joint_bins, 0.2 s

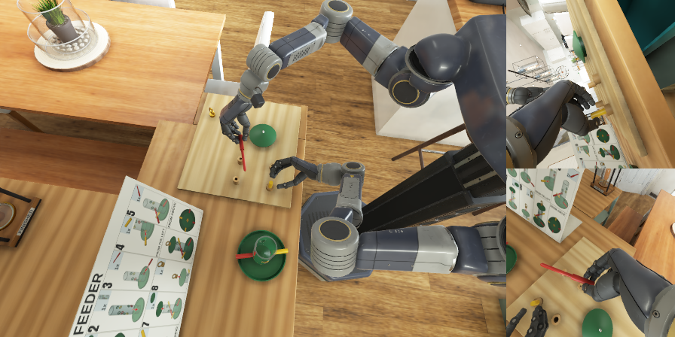R joints 54 89 -84 90 86 -67 45, 543 -197 179, -19 32 -93, 98 -1 -20, 8, tips 16 32 124, 22 55 126, 4 57 126, -13 49 121, -27 51 109. L joints -13 77 -125 99 1 -91 48, 424 -95 57, 86 31 -41, -34 94 0, 26, tips 15 -26 124, 21 -67 125, 4 -68 126, -12 -68 122, -27 -70 110. Torso joints 573. Base. Camera 560 207 829, -7 -42 -91, -99 10 3

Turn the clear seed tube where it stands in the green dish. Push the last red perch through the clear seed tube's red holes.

129 128 128 128 128 128 128 0 128 128 128 128 128 128 128 128 128 128 128 128 128 128 128 133 130 123 123 126 137 131 71 128 128 128 128 128 128 128 128 128 128 128 128 128 128 128 128 128 128 128
